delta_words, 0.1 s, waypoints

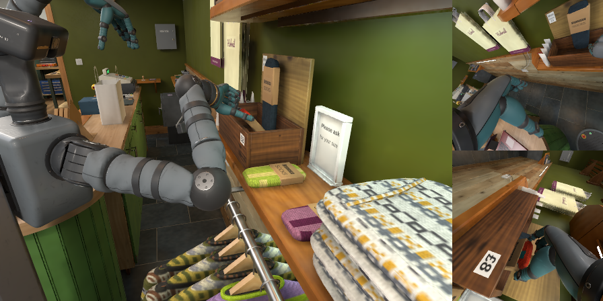R 52 202 767, 87 44 20, -23 0 97, 55, tips 15 0 125, 15 95 127, 6 44 65, -10 41 58, -21 41 52. L -308 11 827, 0 100 0, -52 0 -85, 96, tips 15 12 123, 21 -106 124, 4 -106 125, -13 -107 122, -28 -104 102. Camera 348, 0 38 92, 100 1 0

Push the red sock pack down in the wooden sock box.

R right 19 up 21 away 1 tipaway 0 close 14t499504501i500496501m500500498r499501498l500501499 L right 0 tipaway 0
